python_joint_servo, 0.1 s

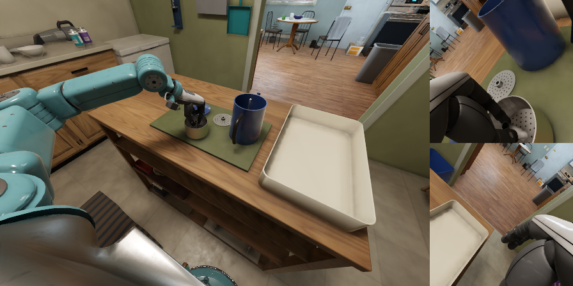R joints 148 43 -85 97 -83 100 -125, 493 -200 1213, 0 0 -100, 100 0 0, 96, tips 15 -12 123, 21 106 124, 4 106 125. L joints 81 74 -61 117 74 -65 23, 528 317 909, 0 0 -100, -94 34 0, 1, tips 15 -34 124, 16 -56 126, 7 -44 66. Torso joints 193. Camera 188 40 1246, 60 34 -72, 50 -87 0
right.servo_j([2.579, 0.744, -1.475, 1.695, -1.455, 1.738, -2.177])
right.gripper.move(0.096)
right.move_thumb(0.015, -0.012, 0.123)
right.move_index(0.021, 0.106, 0.124)
right.move_middle(0.004, 0.106, 0.125)
left.servo_j([1.409, 1.293, -1.060, 2.035, 1.290, -1.133, 0.402])
left.gripper.move(0.001)
left.move_thumb(0.015, -0.034, 0.124)
left.move_index(0.016, -0.056, 0.126)
left.move_middle(0.007, -0.044, 0.066)
torso.move(0.193)

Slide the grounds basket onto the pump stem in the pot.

left.servo_j([1.485, 1.258, -1.013, 2.016, 1.346, -1.241, 0.397])
left.gripper.move(0.000)
left.move_thumb(0.017, -0.046, 0.121)
left.move_index(0.018, -0.044, 0.121)
left.move_middle(0.007, -0.044, 0.063)
